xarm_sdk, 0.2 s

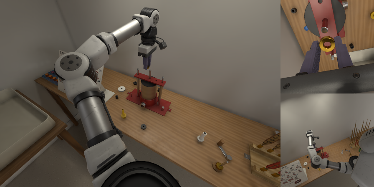R 806 -29 284, 0 0 -100, -87 49 0, 27. Base. Camera 252 1 617, 71 1 -70, 1 -100 0
arm.set_servo_cartesian([806.2, -28.6, 283.6, 179.9, 0.1, -119.2])
arm.set_gripper_position(208)
base.move(0.0, 0.0, 0.0)

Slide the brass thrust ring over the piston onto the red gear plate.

arm.set_servo_cartesian([799.4, -40.7, 282.6, 179.9, 0.1, -119.3])
arm.set_gripper_position(0)
base.move(0.1, -0.1, 0.0)
